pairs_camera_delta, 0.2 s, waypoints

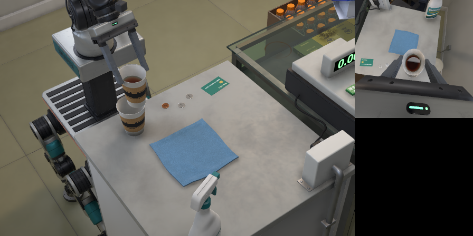R -129 -128 1595, 35 88 32, -80 46 -39, 76. Camera 2189, -5 -70 -71

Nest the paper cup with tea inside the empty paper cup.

position x=-20 y=-3 z=+19 rotation rx=+0.4 ry=-0.2 rz=+0.3 grip=-2
